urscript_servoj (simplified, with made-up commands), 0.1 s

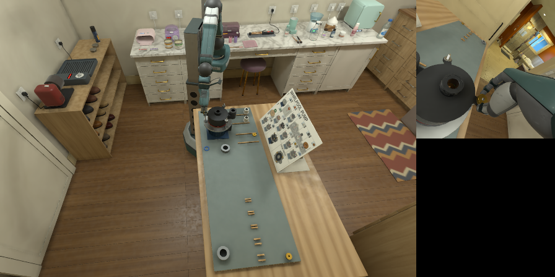R joints 87 27 104 12 0, 110 -592 1074, 0 0 -100, 6 -100 0, 9, tips 11 30 125, 19 63 126, 7 44 72. Torso joints 720. Base. Camera 317 -1447 1921, -14 61 -78, 98 21 0
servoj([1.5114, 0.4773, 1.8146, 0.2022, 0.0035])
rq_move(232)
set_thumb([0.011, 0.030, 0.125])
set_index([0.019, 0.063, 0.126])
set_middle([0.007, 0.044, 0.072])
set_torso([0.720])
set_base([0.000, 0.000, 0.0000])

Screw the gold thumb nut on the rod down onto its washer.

servoj([1.5120, 0.4765, 1.8159, 0.2030, 0.0034])
rq_move(255)
set_thumb([0.019, 0.043, 0.121])
set_index([0.018, 0.050, 0.122])
set_middle([0.007, 0.044, 0.071])
set_base([0.000, 0.000, -0.0002])
